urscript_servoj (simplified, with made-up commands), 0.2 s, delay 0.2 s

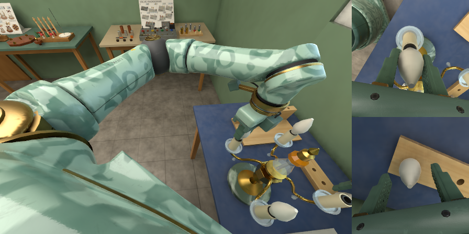R joints 75 51 -94 61 -114 79 4, 521 -445 77, 0 0 -100, 26 97 0, 60. L joints 91 11 -82 101 -135 120 110, 400 -13 287, 1 -1 -100, 88 -47 1, 33. Torso joints 378. Base. Head 34 52. Camera 115 42 628, 51 35 -79, 56 -83 0
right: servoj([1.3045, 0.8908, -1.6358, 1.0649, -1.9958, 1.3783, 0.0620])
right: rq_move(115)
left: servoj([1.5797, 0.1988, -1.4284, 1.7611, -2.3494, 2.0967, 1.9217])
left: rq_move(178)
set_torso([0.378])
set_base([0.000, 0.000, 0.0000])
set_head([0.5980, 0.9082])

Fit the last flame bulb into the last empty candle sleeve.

right: servoj([1.2517, 0.8467, -1.6242, 0.9851, -1.9754, 1.3255, 0.0448])
right: rq_move(208)
left: servoj([1.6744, 0.2042, -1.5306, 1.7645, -2.2038, 1.9520, 1.1106])
left: rq_move(201)
